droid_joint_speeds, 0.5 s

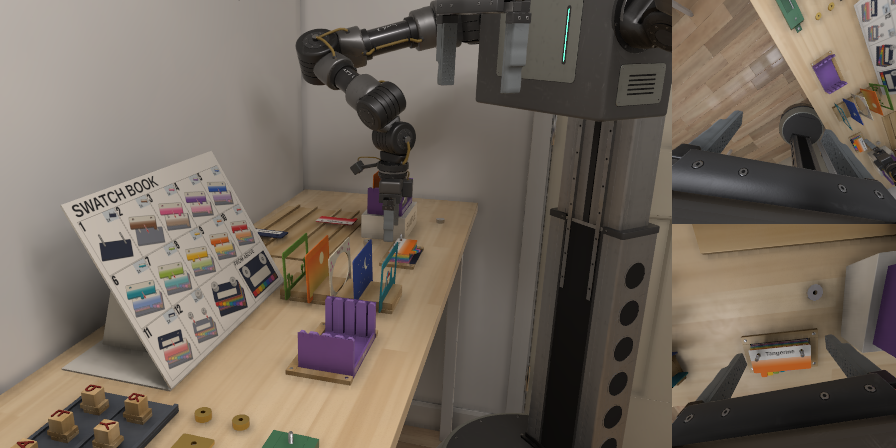R joints 78 25 -119 126 -68 -28 45, 332 -192 66, 0 0 -100, -60 -80 0, 110. L joints 135 32 -133 89 -75 37 138, 551 350 439, 0 0 -100, 0 -100 0, 110. Torso joints 857. Base. Camera 1027 947 494, -42 -86 -30, -90 44 0

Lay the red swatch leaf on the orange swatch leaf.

[0.14, 0.31, -0.03, 0.01, 0.09, 0.12, -1.01, 0.00, 0.00, 0.00, 0.00, 0.00, 0.00, 0.00, 0.00, 0.00, 0.000, 0.000, 0.000, 0.000]
